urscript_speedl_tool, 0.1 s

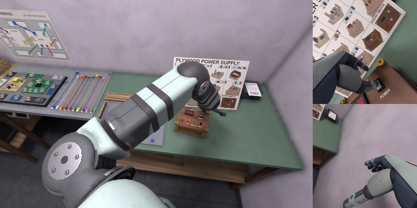R 521 215 -182, 0 100 0, 69 0 73, 81, tips 13 -10 103, 18 89 104, 3 90 105, -11 90 102. L 253 663 474, 1 100 -1, -28 -1 -96, 17, tips 13 -19 105, 12 -60 106, 6 -36 62, -8 -34 55. Base. Head 43 52. Camera 764, 0 79 62, 100 0 0

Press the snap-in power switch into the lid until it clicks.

speedl(in_tool([0.001, 0.004, 0.001, 0.00, 0.00, 0.00]), a=5) # right
rq_move(0) # right
set_thumb([0.000, 0.000, 0.000]) # right
set_index([0.000, 0.000, 0.000]) # right
set_middle([0.000, 0.000, 0.000]) # right
set_ring([0.000, 0.000, 0.000]) # right
speedl(in_tool([-0.027, 0.002, -0.100, 0.00, 0.00, 0.00]), a=5) # left
rq_move(170) # left
set_thumb([0.000, 0.000, 0.000]) # left
set_index([0.000, 0.000, 0.000]) # left
set_middle([0.000, 0.000, 0.000]) # left
set_ring([0.000, 0.000, 0.000]) # left
set_base([0.000, 0.000, 0.00])
set_head([0.00, 0.00])
